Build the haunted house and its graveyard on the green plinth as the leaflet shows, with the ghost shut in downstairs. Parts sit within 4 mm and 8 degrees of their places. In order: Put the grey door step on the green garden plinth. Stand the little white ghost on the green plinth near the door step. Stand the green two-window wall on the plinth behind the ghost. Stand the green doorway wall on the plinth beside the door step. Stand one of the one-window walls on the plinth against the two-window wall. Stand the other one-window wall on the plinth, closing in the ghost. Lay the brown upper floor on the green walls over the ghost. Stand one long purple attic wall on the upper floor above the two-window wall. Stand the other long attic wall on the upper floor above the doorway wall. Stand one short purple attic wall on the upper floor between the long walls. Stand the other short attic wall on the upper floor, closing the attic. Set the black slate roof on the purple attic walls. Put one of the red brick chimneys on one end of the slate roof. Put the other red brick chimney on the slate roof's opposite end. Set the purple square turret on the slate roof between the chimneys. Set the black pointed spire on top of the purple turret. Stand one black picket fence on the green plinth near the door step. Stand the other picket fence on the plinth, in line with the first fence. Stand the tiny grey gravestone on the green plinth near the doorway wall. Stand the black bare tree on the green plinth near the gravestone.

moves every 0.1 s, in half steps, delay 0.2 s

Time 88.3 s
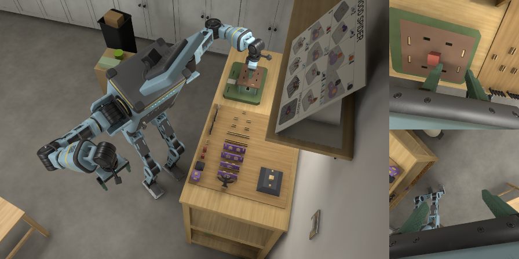C556 R414818404501600500428501431110e348799424 L582865597500600501472501404048e527821650

L471514399
L472514397499500502482
L471514399
L471516399
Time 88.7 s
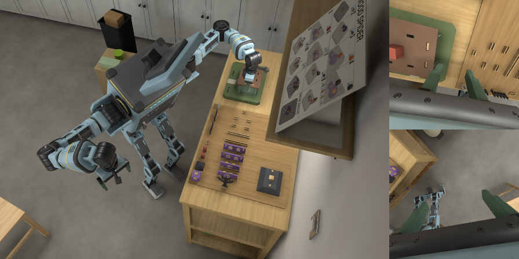C556 R414818404501600500428501431110e348799424 L576867575500600501472501404048e539819642

L471516399
L472514397e561494421
L471514399e556490412
L471514399
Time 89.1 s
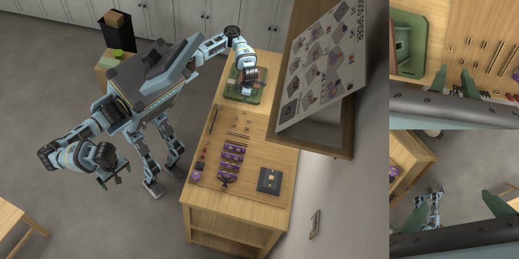C556 R414818404501600500428501431110e348799424 L569871552500600501472501404030e553818627

R500502500 L471516399
L473514398
L471514399
L471516399
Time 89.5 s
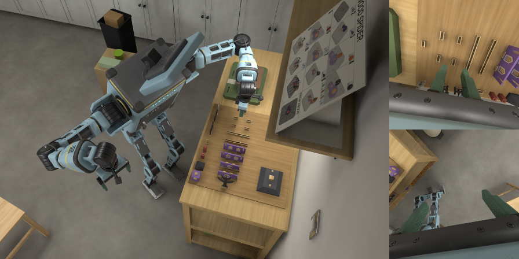C556 R414818404501600500428501431110e348798424 L563874530500600501472501404030e564816606

L472518400e515500396
L472522400e506502395
L475526409e501508408
L478530422
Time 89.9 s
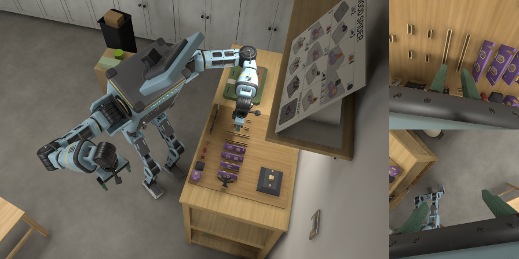C556 R414818404501600500428501431110e348799424 L557878507500600501472501404030e569817583

L485534446
L493528472
L497522490
hold
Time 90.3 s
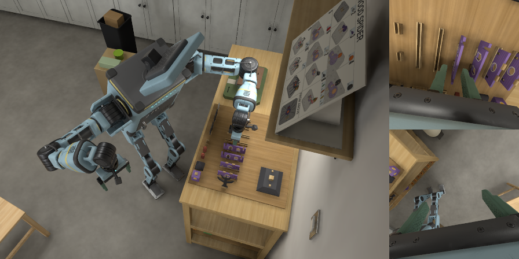C556 R414818404501600500428501431110e348799424 L553884490500600501472501404030e569820565

hold
hold
hold
L502512501
L503526502
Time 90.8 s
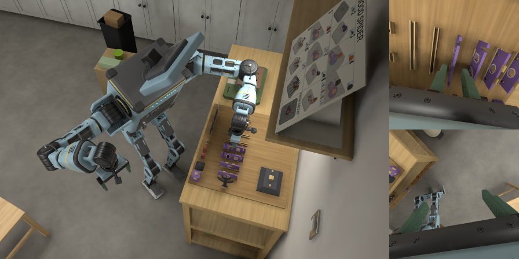C556 R414818404501600500428501431110e348799424 L552887489500600500472500404030e568821564

L503538502
L502542501
L500538500
L500528500
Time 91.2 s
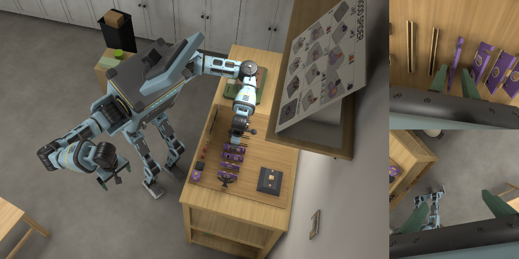C556 R414818404501600500428501431110e348799424 L553891489500600500472501404030e568824564

L500514500
hold
hold
L500500500501500498470
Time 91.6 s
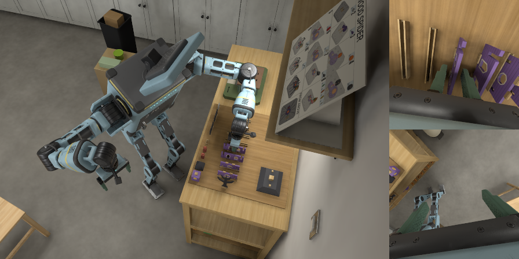C556 R414818404501600500428501431110e348799424 L553898489500600500472501404030e568827563

hold
hold
hold
hold
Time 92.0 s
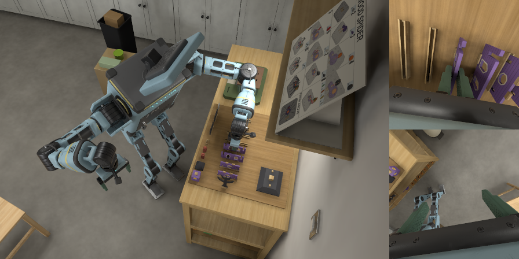C556 R414818404501600500428501431110e348799424 L553898489501600501472501404006e568827563

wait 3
L500488500
L500472500e502480504
L502454504e503472510
L504444511e504470518
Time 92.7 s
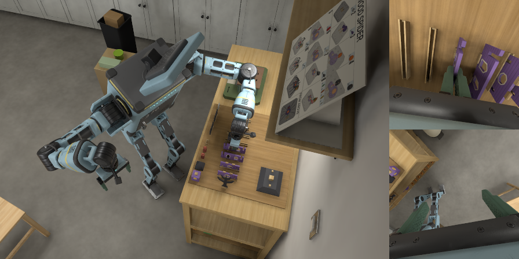C556 R414818404501600500428501431110e348799424 L553897489501600501472501404006e568826563

L510438530500504500500
L519434549500508500500
L526442569500518500500
L529454581500530500500
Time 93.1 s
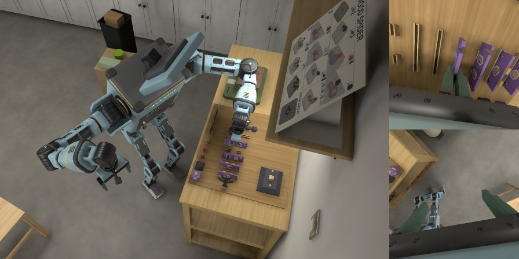C556 R414818404501600500428501431110e348798424 L554885492501600500471501404006e569820567

L530466587502536501500
L532472588502538501500
L533478587500538500500
L532482588500536500500
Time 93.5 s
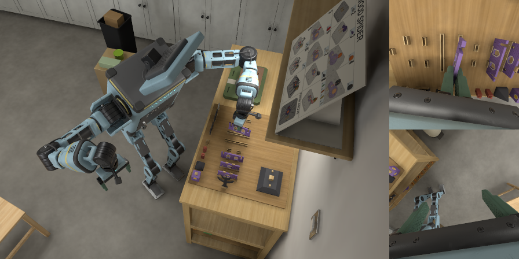C556 R414818404501600500428501431110e348798424 L560875509501600500452501412006e569816586

L532482588502536501500
L532482588502538501500
L533482587501538498500
L533482587501538498500
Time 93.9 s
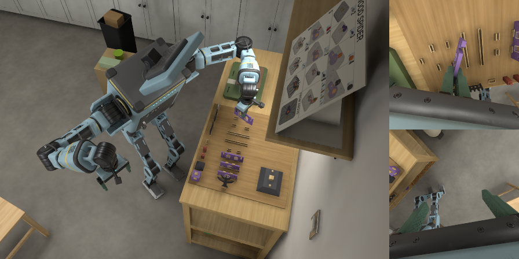C556 R414818404501600500428501431110e348798424 L567870529500600500430500429006e564816606

L532482588500538500500
L533484589500538500500
L534484588501538498500
L533482587501538498500
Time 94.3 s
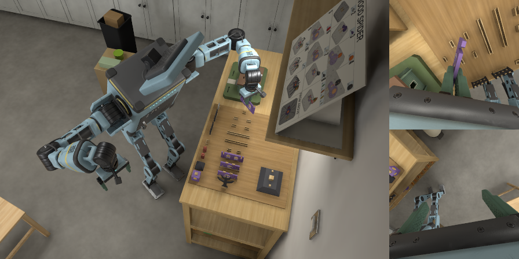C556 R414818404501600500428501431110e348798424 L574866548500600500412500452006e555817623

L532482588502538501500e457510551
L533482589502538501500e459512545
L534484588501538498500e461514539
L534482588501538498500
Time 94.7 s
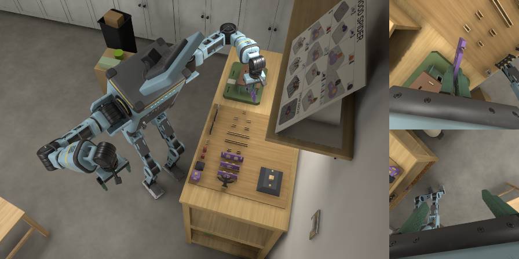C556 R414818404501600500428501431110e348799424 L581863568500600500402500478006e545818636

L533486589501538498500
L533490589500538500500
L533498589500534500500
L532508588503528500500e474508518
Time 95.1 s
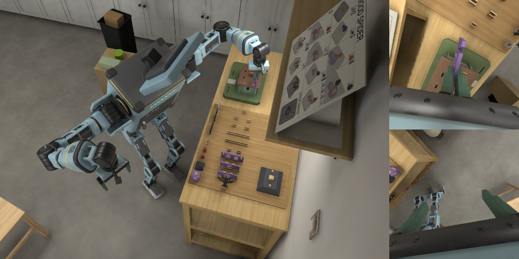C556 R414818404501600500428501431110e348798424 L588859587500600500400500507006e537820643

L526522572503518500500e480510513
L519534549501510498500
L510538527
L504534511
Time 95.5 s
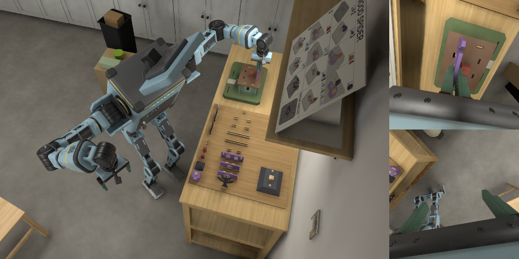C556 R414818404501600500428501431110e348798424 L594861605499600500404499527006e531821647

L500520503
hold
L500500500
hold
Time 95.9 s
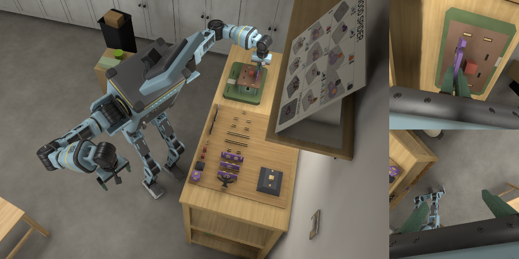C556 R414818404501600500428501431110e348798424 L595868609500600501404500529006e529822648

hold
L500504497
L500510497
L498512499
L498514499499500502500
L500514500
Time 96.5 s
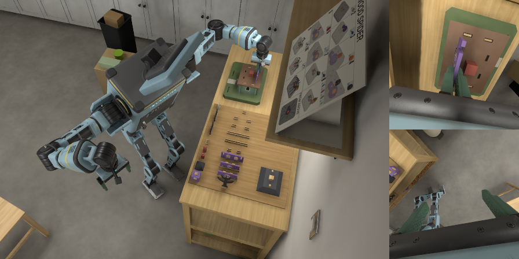C556 R414818404501600500428501431110e348798424 L595869609500600501404500529006e529822648

L500514500
L499512502
L499510502
hold
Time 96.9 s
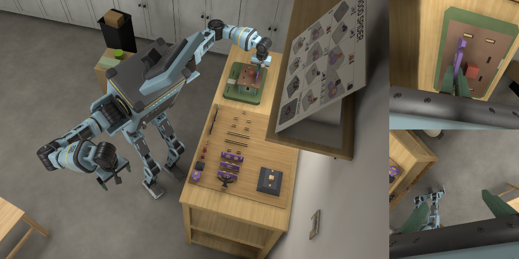C556 R414818404501600500428501431110e348798424 L595872609500600500404500529006e529822648

hold
hold
L500504500
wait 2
L500500500
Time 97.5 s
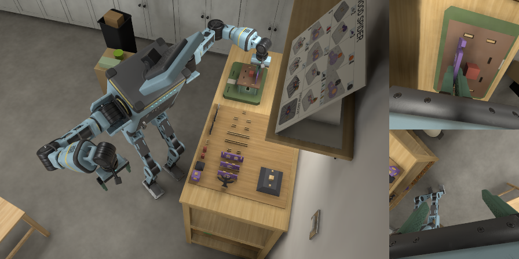C556 R414818404501600500428501431110e348798424 L595872609500600500404500529006e529822648

hold
hold
hold
L500500500500500500522
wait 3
L500496500
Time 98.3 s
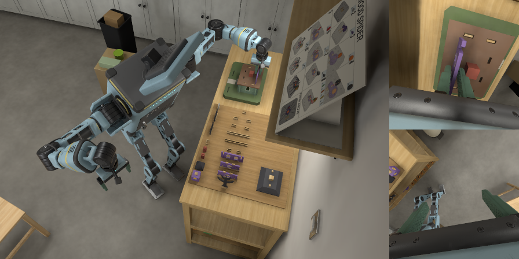C556 R414818404501600500428501431110e348798424 L595872609500600500404500529022e529822648

L500486500
L500472500
L500456500
L496448495
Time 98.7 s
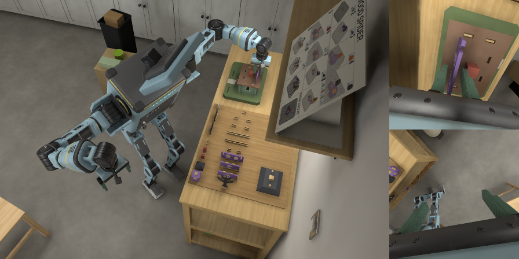C556 R414818404501600500428501431110e348798424 L595871609500600500404500529028e529821648

L493452482
L489464464500498500500
L480478443500494500500
L472492424500486500500e525502483
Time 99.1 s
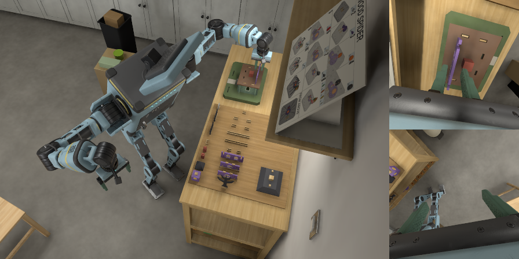C556 R414818404501600500428501431110e348798424 L594861607500600500404500529028e530820648

L467502411502476501500
L466508405500468500500
L466514405499464502500
L466518405499464502500
